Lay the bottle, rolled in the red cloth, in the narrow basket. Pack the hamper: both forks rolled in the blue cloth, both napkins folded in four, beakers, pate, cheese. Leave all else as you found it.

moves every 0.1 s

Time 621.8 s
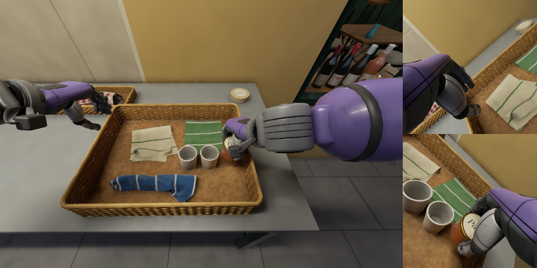C548 R520594316499600503472497596051t515514625i522580625m504580625r488574622e601529279 L433569323505597524479524405033t515477624i521429626m504429626r488428622e372531234 E500549

R500514500
R500512500
R500511500
R500511500
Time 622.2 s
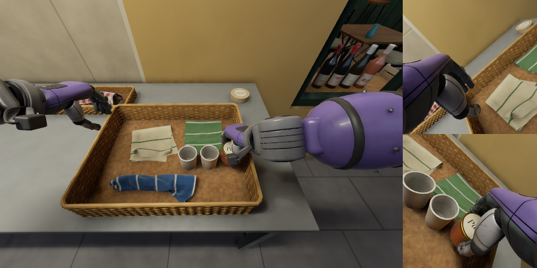C548 R520600317499600503472497596051t515514625i522580625m504580625r488574622e600533279 L433569323505597524479524405033t515477624i521429626m504429626r488428622e372531234 E500549

R500510500
R500510499
R500510499e499503501
R500509500e498501502
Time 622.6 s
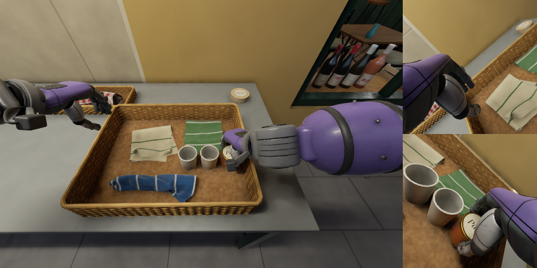C548 R520604316499600503472496596051t515514625i522580625m504580625r488574622e600536280 L433569323505597524479524405033t515477624i521429626m504429626r488428622e372531234 E500549

R500507500
R500504500
R500503500
R500503500
